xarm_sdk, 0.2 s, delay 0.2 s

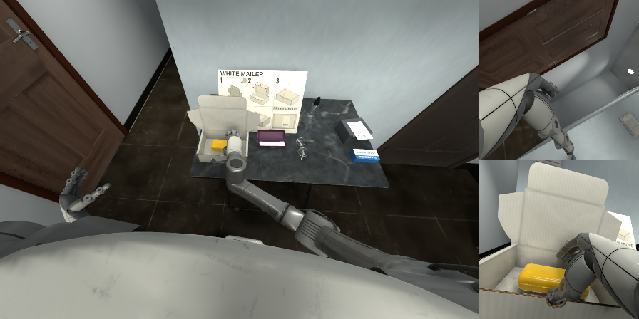R 605 157 48, 50 41 -76, 86 -15 48, 69, tips 12 8 134, 25 94 136, 7 94 136, -12 94 131. L 282 547 186, 94 -29 17, -29 -96 -4, 104, tips 9 10 133, 25 -112 135, 7 -113 135, -11 -113 131. Base. Camera 120 13 701, 52 8 -85, 16 -99 0
right.set_servo_cartesian([605.4, 156.8, 48.3, 147.9, -25.5, 95.3])
right.set_gripper_position(570)
right.move_thumb(11.6, 8.1, 133.8)
right.move_index(24.9, 93.8, 135.5)
right.move_middle(6.8, 93.8, 135.5)
right.move_ring(-11.6, 94.2, 131.2)
left.set_servo_cartesian([281.7, 547.4, 186.2, -11.8, -80.0, 174.7])
left.set_gripper_position(850)
left.move_thumb(8.8, 9.9, 133.1)
left.move_index(24.9, -112.5, 134.8)
left.move_middle(6.5, -112.5, 135.3)
left.move_ring(-11.4, -113.2, 131.3)
base.move(0.0, 0.0, 0.0)

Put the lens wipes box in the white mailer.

right.set_servo_cartesian([603.1, 154.7, 80.6, 138.5, -21.2, 96.9])
right.set_gripper_position(568)
right.move_thumb(11.3, 7.9, 133.9)
right.move_index(24.7, 94.2, 135.5)
right.move_middle(6.9, 94.2, 135.5)
right.move_ring(-11.4, 94.9, 131.1)
left.set_servo_cartesian([281.8, 547.4, 186.1, -12.1, -80.0, 175.0])
base.move(-0.1, 0.0, 0.0)
